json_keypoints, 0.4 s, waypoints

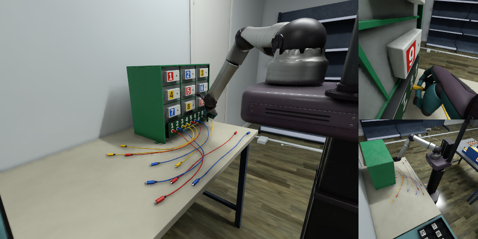R 583 -401 55, 52 -5 -86, -5 -100 3, 1, tips 16 35 105, 18 57 108, 7 45 63, -10 43 56, -22 42 51. Base. Camera -9 576 418, 61 -73 -31, -77 -64 -3
{"arm": {"points": [521.2, -395.0, 157.3, 583.7, -390.7, 54.4, 582.5, -411.3, 54.9], "thumb": [16.0, 35.5, 105.1], "index": [18.4, 57.1, 107.7], "middle": [6.6, 45.2, 62.6], "ring": [-10.0, 43.0, 56.1], "little": [-21.5, 42.0, 50.9]}, "base": [0.0, 0.0, 0.000]}

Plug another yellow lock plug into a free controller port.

{"arm": {"points": [535.5, -393.8, 160.3, 598.2, -389.8, 57.6, 597.2, -409.8, 58.1], "thumb": [21.3, 56.5, 91.7], "index": [23.2, 36.4, 92.8], "middle": [6.6, 45.2, 62.3], "ring": [-10.2, 43.2, 56.4], "little": [-21.2, 41.1, 51.2]}, "base": [-0.1, 0.0, 0.000]}
